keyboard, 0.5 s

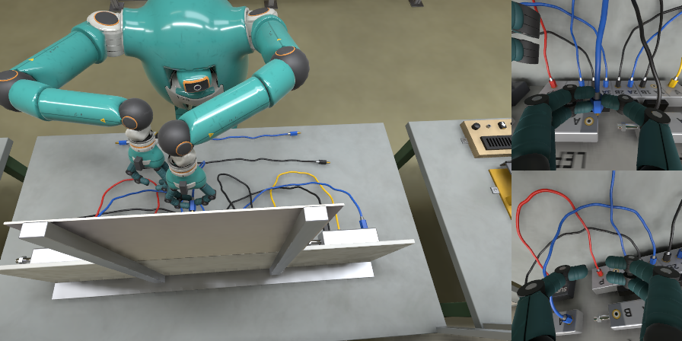R -260 763 319, -4 94 -34, 98 -3 -19, 23, tips 0 -20 130, 12 19 131, -12 20 130. L -140 724 253, 0 97 -24, 100 0 0, 8, tips 0 14 130, 12 -10 130, -12 -12 131. Base. Camera 931, 3 90 44, 100 -3 0

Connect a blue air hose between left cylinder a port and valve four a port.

R> a35 f21 w13 e4 j1 x1 L> a15 f20 s29 x8
